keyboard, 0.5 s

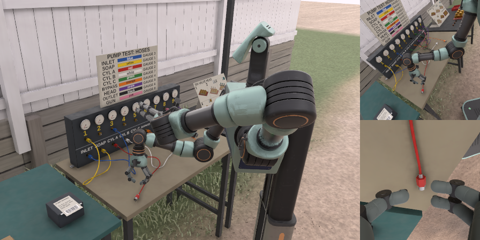R -178 911 1231, -1 97 -25, 95 -7 -31, 28, tips 0 -23 130, 12 22 131, -12 22 131. L -28 429 929, -2 34 94, 91 40 -13, 126, tips 0 102 126, 12 -103 129, -12 -103 129. Base. Camera 981, 1 42 91, 100 -3 0

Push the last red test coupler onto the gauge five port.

R> f1 w2 L> a1 w4 B -4 20 0.0
